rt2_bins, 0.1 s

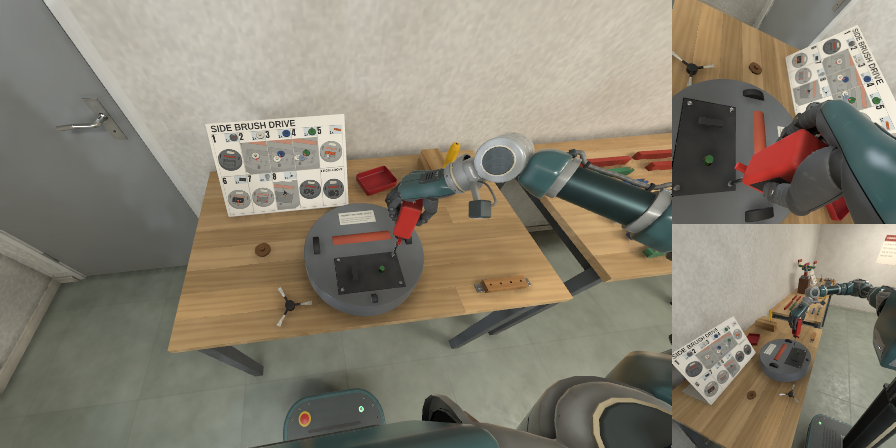R 453 -221 1032, 2 3 -100, 49 87 3, 36, tips 14 20 125, 21 70 126, 4 72 126, -13 67 122, -28 65 110. Base. Camera 125 -16 1492, 58 -8 -81, -14 -99 0

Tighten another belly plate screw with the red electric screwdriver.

0 128 128 126 128 128 128 199 130 137 121 128 122 125 129 125 126 128 127 127 128 128 128 128 128 128
